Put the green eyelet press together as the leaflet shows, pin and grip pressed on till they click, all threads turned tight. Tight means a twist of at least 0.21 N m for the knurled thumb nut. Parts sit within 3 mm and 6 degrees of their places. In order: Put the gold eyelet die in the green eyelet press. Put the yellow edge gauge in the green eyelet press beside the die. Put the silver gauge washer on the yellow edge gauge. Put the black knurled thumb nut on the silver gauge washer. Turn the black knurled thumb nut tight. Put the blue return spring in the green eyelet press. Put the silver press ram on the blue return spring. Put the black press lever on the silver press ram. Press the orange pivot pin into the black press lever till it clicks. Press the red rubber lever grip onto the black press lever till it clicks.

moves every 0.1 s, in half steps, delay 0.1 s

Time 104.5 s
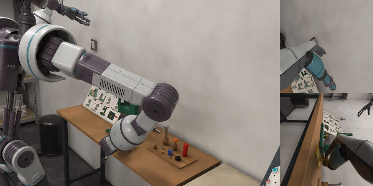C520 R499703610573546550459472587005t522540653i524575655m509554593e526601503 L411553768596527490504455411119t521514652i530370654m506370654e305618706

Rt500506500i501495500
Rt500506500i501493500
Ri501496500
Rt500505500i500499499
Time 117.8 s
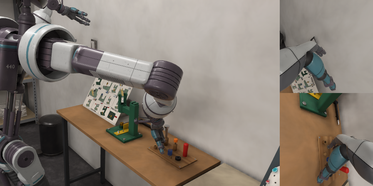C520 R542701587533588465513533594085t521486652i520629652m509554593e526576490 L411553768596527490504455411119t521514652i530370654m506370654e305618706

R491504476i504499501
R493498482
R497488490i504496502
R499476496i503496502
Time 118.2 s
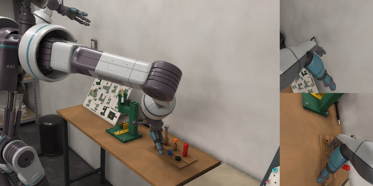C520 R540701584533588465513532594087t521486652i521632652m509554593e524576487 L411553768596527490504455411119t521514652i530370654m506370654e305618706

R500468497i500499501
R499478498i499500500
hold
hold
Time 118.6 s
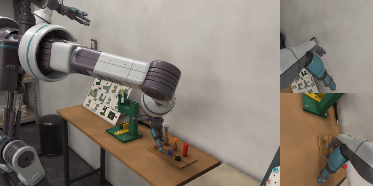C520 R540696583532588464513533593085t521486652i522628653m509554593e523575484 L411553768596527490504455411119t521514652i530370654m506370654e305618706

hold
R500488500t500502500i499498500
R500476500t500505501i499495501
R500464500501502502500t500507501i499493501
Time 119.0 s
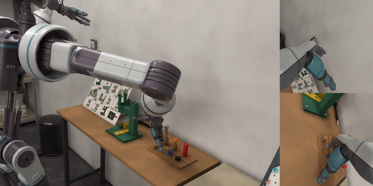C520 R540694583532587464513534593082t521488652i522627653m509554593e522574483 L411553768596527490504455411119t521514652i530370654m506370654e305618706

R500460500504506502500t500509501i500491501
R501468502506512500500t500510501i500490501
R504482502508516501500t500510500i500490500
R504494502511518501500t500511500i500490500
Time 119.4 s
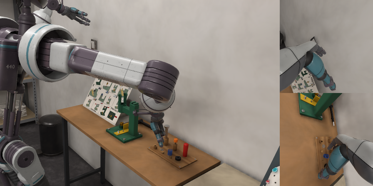C520 R540688583530589465517531594067t522498653i521617655m509554593e521573479 L411552768596527490503455411119t521514652i530370654m506370654e305618706

R503498503511520501500t500510500i500490498
R501498502511520501500t500509497i500490492
R501498502511520501500t501510490i502490487
R503500500511520501500t502510485i503491484
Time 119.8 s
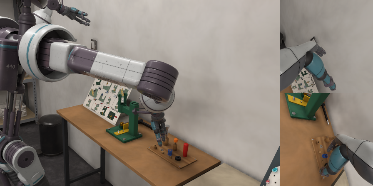C520 R540687584524592469532523592044t522513652i522600649m509554593e519573477 L411553768596527490504455411119t521514652i530370654m506370654e305618706

R501500502510520502500t502508484i503492489
R501500502510520502500t501507490i502491495
R503500503511520501500t500506495i500497499
R504500502510520499500i500496499
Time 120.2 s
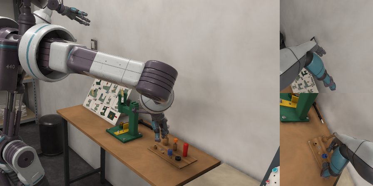C520 R540687584519594472543517588028t524524635i525589636m509554593e519573477 L411553768596527490504455411119t521514652i530370654m506370654e305618706

R503498503510520499500t500506499i500497500
R501500504511520501500t500497502i500498500
R502500506510520502500t501501499i501495499m500500498
R504500507510520502500t500502499i500499500m500500501
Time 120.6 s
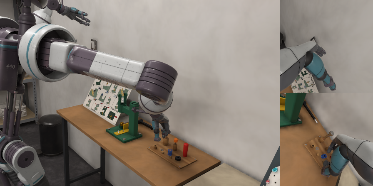C520 R541687585515596478556510582021t524529634i525585635m509554593e519573476 L411553768596527490504455411119t521514652i530370654m506370654e305618706

R505500509511520501500t500501499m500500501
R503502510511520501500t500504499i500497499m500500499
R503500513508520501500t500501500i500501500m499500500
R504498515508520501500i500501500m500500501
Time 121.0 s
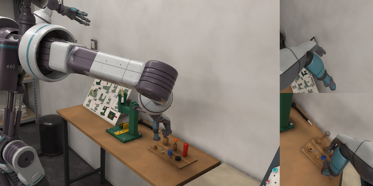C520 R541687587511598483568505573019t524530633i526583635m509554593e519573477 L411553768596527490504455411119t521514652i530370654m506370654e305618706

R506498516511520501500t500501501m500500501
R503498519511520501500
R502498521508520501500t500501500
R504498523508520501500
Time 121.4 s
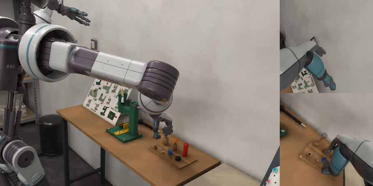C520 R542686591508599490578500562017t524532634i526584635m508554593e521574480 L411553768596527490504455411119t521514652i530370654m506370654e305618706

R505500525510520502500
R505508525510518502500e516502531
R502520521508516501500
R503526513
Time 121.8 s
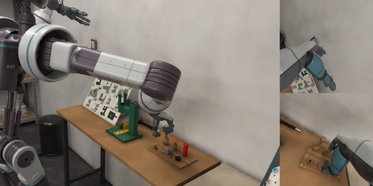C520 R543687596505600496587498550017t524532633i526584635m508554593e524575486 L411553768596527490504455411119t521514652i530370654m506370654e305618706

R500530503
R500518500
hold
hold
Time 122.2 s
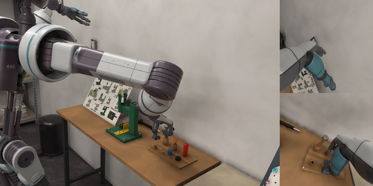C520 R543692598505600497588497547017t524532633i526584635m508554593e526577490 L411553768596527490504455411119t521514652i530370654m506370654e305618706

hold
hold
R501510504500502500500
R502520506
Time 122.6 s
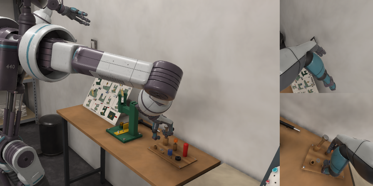C520 R543692598506600497588496547017t524532633i526584635m508554593e526577490 L411553768596527490504455411119t521514652i530370654m506370654e305618706

R502530509502502499500
R502538509
R501542507
R500542503
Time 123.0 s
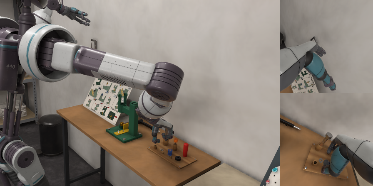C520 R544699600506600498589496546017t524532633i526584635m508554593e528579495 L411553768596527490504455411119t521514652i530370654m506370654e305618706

R500544500
R500542500
R500536500e507508520
R500526500e505504519
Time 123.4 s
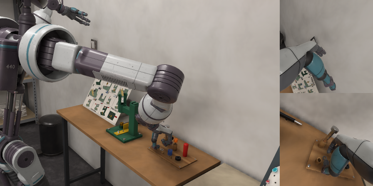C520 R544709600506600498589496546017t524532633i526584635m508554593e530583501 L411553768596527490504455411119t521514652i530370654m506370654e305618706

R500518500
R500514500501500502500
R499510498
hold
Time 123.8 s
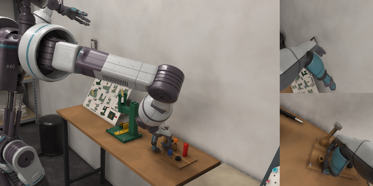C520 R544711600505600499589496546017t524532633i526584635m508554593e530583503 L411553768596527490504455411119t521514652i530370654m506370654e305618706

hold
Ri500500501
Rt500501501i500499501
Rt500504501i500496501
Ri500495500
Rt500504500i501495500
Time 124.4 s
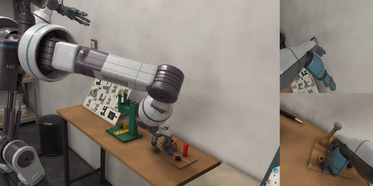C520 R544711600505600499589496546015t524533633i526583635m508554593e530583502 L411553768596527490504455411119t521514652i530370654m506370654e305618706

Ri501495500
Ri500496500
Rt500502501i500496501
R502504499t500503501i500496501
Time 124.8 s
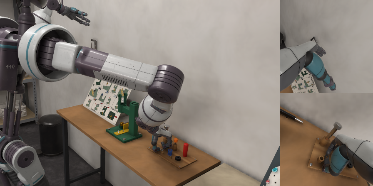C520 R544711600505600499589496546008t524537633i527577635m508554593e530583502 L411553768596527490504455411119t521514652i530370654m506370654e305618706

Ri500496501
Rt500504500i500495500
Rt500501499i500499499
Rt501503498i501497498m500500497
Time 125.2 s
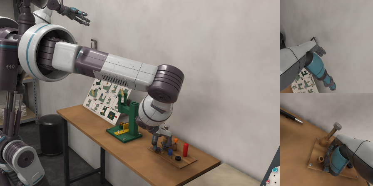C520 R544711600505600499589496546005t524538634i527573636m508554593e530583502 L411553768596527490504455411119t521514652i530370654m506370654e305618706

Rm500499496
Rt500504499m500500496
Rm500500496
hold
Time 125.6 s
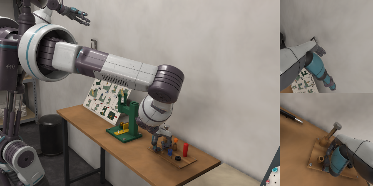C520 R544711600505600499589496546005t524538633i527574635m509554589e530583502 L411553768596527490504455411119t521514652i530370654m506370654e305618706

Ri500496499m500500496
hold
Rm500500496
hold
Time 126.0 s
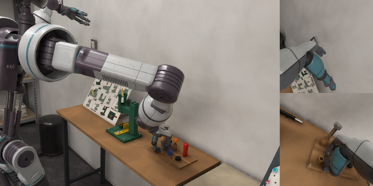C520 R544711600505600499589496546005t524538633i527573635m509554584e530583502 L411553768596527490504455411119t521514652i530370654m506370654e305618706

Rt501504499m500501497
hold
R500500500
R500494500
R500486500
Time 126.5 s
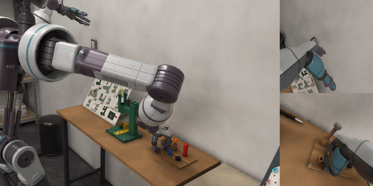C520 R544711600505600499589496546006t524538633i527573635m509555581e530583502 L411553768596527490504455411119t521514652i530370654m506370654e305618706

R500480500t500503499
R499478498t500502499i500498499m500500502
R499478498m500500503
R499478498
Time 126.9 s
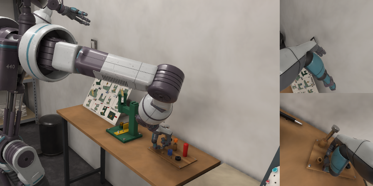C520 R543707600506600499589496546006t524538633i527573635m509555582e529582499 L411553768596527490504455411119t521514652i530370654m506370654e305618706

R494476500500496500500m500499502
R476476497499488498500
R454478495499478498500
R430486494499470498500
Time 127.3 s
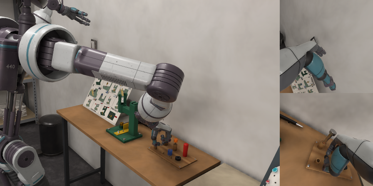C520 R542702600506600499587495549005t524538633i527573635m509554584e528580496 L411553768596527490504455411119t521514652i530370654m506370654e305618706

R412494498500464500500
R402500504500460500500
R398506515500460500500e503504510
R396512525498460501500e510510528
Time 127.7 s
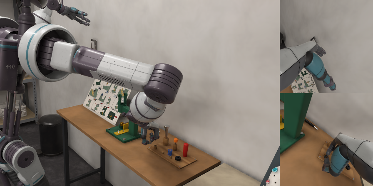C520 R524700600508600500572495569005t524538633i527573635m509554584e526580492 L411553768596527490503455411119t521514652i530370654m506370654e305618706

R399510533498460501500t501504499i501497499e513514537
R405510536498460501500e514516541
R411506541500462503500t500503499e512520542
R420502541500462503500e510522536
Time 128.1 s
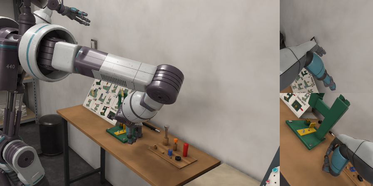C520 R503702606508600501549496587005t524539634i527573636m509554584e529582499 L411553768596527490504455411119t521514652i530370654m506370654e305618706

R430498544500460503500t500503498
R439494546500460503500t501504498i500496498m500501499
R449488548501460502500m500501498
R456484547501462502500m500501498
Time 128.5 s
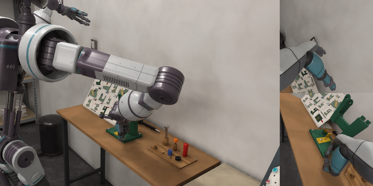C520 R487702616507600502522497598005t524539633i527573636m509554584e531586508 L411552768596527490504455411119t521514652i530370654m506370654e305618706

R462480551500462503500m500500498
R467476554500460503500
R474478556500462503500e512480558
R487492558500468503500
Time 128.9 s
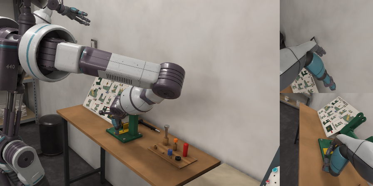C520 R478698626505600504493497600005t524539633i527573636m509555582e534584519 L411553768596527490504455411119t521514652i530370654m506370654e305618706

R501508557501474504500
R515522542500486503500
R520526527
R515518511
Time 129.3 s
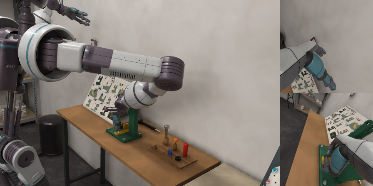C520 R477699638503600504474497597005t525539633i527573636m509555581e536581532 L411553768596527490504455411119t521514652i530370654m506370654e305618706

Rt500503499
Ri501497499m500500502
R500500500
Rm500500503
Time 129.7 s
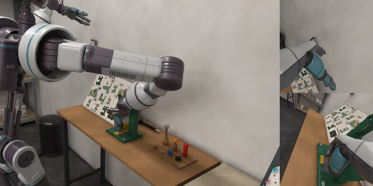C520 R479701639503600504474497597005t524538633i527573636m509555582e536582534 L411552768596527490504455411119t521514652i530370654m506370654e305618706

hold
hold
hold
R504506505503498500500
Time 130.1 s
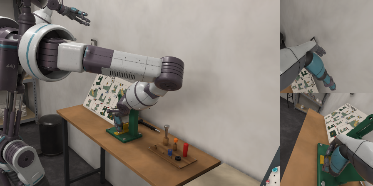C520 R479702639503600504474497597005t524538633i527573636m509555585e536582534 L411553768596527490504455411119t521514652i530370654m506370654e305618706

R509510511506498500500
R508514509506498500500
R505514506
R501512502
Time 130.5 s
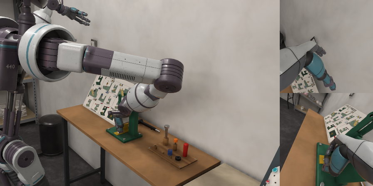C520 R481704641502600507473494596005t524538633i527573636m509555585e535584534 L411553768596527490504455411119t521514652i530370654m506370654e305618706

R500510500
hold
R500504500
hold
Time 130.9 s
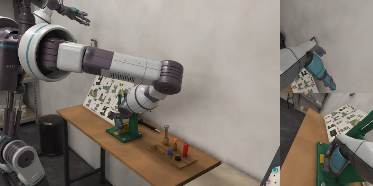C520 R481706641502600507473494596004t524539633i527572636m509555585e535586534 L411553768596527490504455411119t521514652i530370654m506370654e305618706

hold
R500506500
R500512500
R500512500
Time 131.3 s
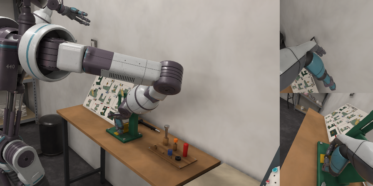C520 R481707641502600507473494596004t524539633i527572636m509555585e535587534 L411553768596527490504455411119t521514652i530370654m506370654e305618706

R500508500
hold
Rt500503499
Ri500497498m500500499
Rt500504499i500496498
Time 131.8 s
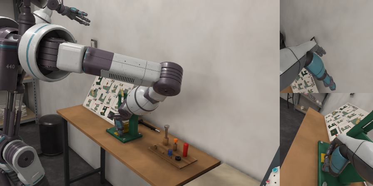C520 R481708641502600507473494596004t524539633i527573636m509555585e535588534 L411553768596527490504455411119t521514652i530370654m506370654e305618706

Rm500500498
Rm500500498
Rm500500498
Rm500500498
Rt500503499i500497499m500500499
Rt500501500i500499500m500500501
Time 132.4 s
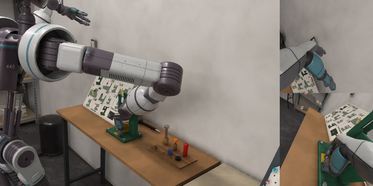C520 R481708641502600507473494596004t524539633i527573636m509555582e535587534 L411553768596527490504455411119t521514652i530370654m506370654e305618706

Rt500499500i500501500
hold
Rt500498500i500502500
hold
